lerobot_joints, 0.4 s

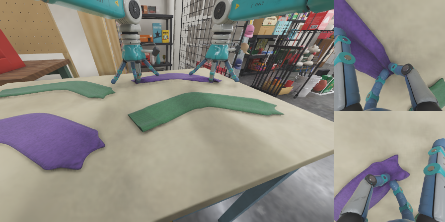R joints 82 24 -65 36 -100 86 54, 633 -189 130, 1 0 -100, -89 45 -1, 3, tips 0 -7 123, 92 0 112, 0 9 123, -92 0 112. L joints 88 18 -79 36 -88 82 -116, 618 122 129, 1 0 -100, -86 -51 0, 3, tips 0 7 123, 92 0 112, 0 -9 123, -92 0 112. Torso joints 377. Base. Head 0 34. Camera 165 0 282, 82 0 -57, 0 -100 0
{"right_j1.pos": 82.3, "right_j2.pos": 23.5, "right_j3.pos": -65.2, "right_j4.pos": 35.6, "right_j5.pos": -100.1, "right_j6.pos": 86.3, "right_j7.pos": 53.8, "right_grip.pos": 2, "right_thumb_x.pos": 0.0, "right_thumb_y.pos": -7.3, "right_thumb_z.pos": 123.1, "right_index_x.pos": 92.3, "right_index_y.pos": 0.0, "right_index_z.pos": 111.9, "right_middle_x.pos": 0.0, "right_middle_y.pos": 9.0, "right_middle_z.pos": 123.2, "right_ring_x.pos": -92.3, "right_ring_y.pos": 0.0, "right_ring_z.pos": 111.9, "left_j1.pos": 87.7, "left_j2.pos": 18.4, "left_j3.pos": -78.6, "left_j4.pos": 35.7, "left_j5.pos": -88.0, "left_j6.pos": 82.2, "left_j7.pos": -115.5, "left_grip.pos": 2, "left_thumb_x.pos": 0.0, "left_thumb_y.pos": 6.7, "left_thumb_z.pos": 123.3, "left_index_x.pos": 92.2, "left_index_y.pos": 0.0, "left_index_z.pos": 112.1, "left_middle_x.pos": 0.0, "left_middle_y.pos": -9.3, "left_middle_z.pos": 123.0, "left_ring_x.pos": -92.3, "left_ring_y.pos": 0.0, "left_ring_z.pos": 112.0, "t1.pos": 377.5, "forward.pos": 0.0, "left.pos": 0.0, "turn_left.pos": 0.0, "pan.pos": 0.0, "tilt.pos": 34.4}

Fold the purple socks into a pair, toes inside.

{"right_j1.pos": 82.3, "right_j2.pos": 22.9, "right_j3.pos": -65.3, "right_j4.pos": 34.3, "right_j5.pos": -100.1, "right_j6.pos": 86.2, "right_j7.pos": 53.1, "right_grip.pos": 0, "right_thumb_x.pos": 0.0, "right_thumb_y.pos": -4.4, "right_thumb_z.pos": 122.6, "right_index_x.pos": 96.2, "right_index_y.pos": 0.0, "right_index_z.pos": 108.1, "right_middle_x.pos": 0.0, "right_middle_y.pos": 5.4, "right_middle_z.pos": 122.7, "right_ring_x.pos": -96.2, "right_ring_y.pos": 0.0, "right_ring_z.pos": 108.1, "left_j1.pos": 87.6, "left_j2.pos": 17.9, "left_j3.pos": -78.6, "left_j4.pos": 34.7, "left_j5.pos": -87.9, "left_j6.pos": 82.3, "left_j7.pos": -116.1, "left_grip.pos": 0, "left_thumb_x.pos": 0.0, "left_thumb_y.pos": 0.7, "left_thumb_z.pos": 121.1, "left_index_x.pos": 95.9, "left_index_y.pos": 0.0, "left_index_z.pos": 108.3, "left_middle_x.pos": 0.0, "left_middle_y.pos": -3.8, "left_middle_z.pos": 120.8, "left_ring_x.pos": -96.1, "left_ring_y.pos": 0.0, "left_ring_z.pos": 108.1, "t1.pos": 377.1, "forward.pos": 0.0, "left.pos": 0.0, "turn_left.pos": 0.0, "pan.pos": 0.0, "tilt.pos": 34.4}
